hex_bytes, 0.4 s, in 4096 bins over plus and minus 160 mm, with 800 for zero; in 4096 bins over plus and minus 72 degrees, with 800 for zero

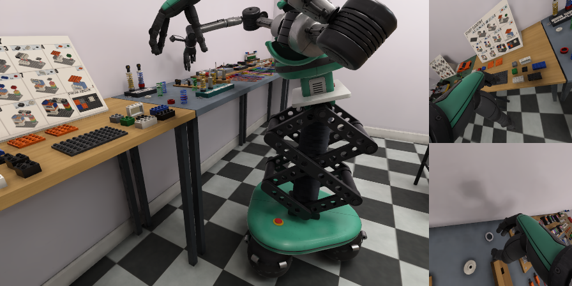R -166 166 1487, 1 100 0, -25 0 97, 39, tips 15 20 125, 24 74 125, 6 74 126, -10 41 66, -22 39 60. L -86 21 634, 1 100 0, 99 -1 -11, 96, tips 15 12 123, 21 -106 124, 4 -106 125, -13 -107 122, -28 -104 102. Base. Camera 1042, -1 41 91, 100 3 0

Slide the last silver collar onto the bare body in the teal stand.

81F9139298017FE7F998C800800800800800800800800800800800800800800800800800800800800800000800800800800800800800800800800800800800800800800800800
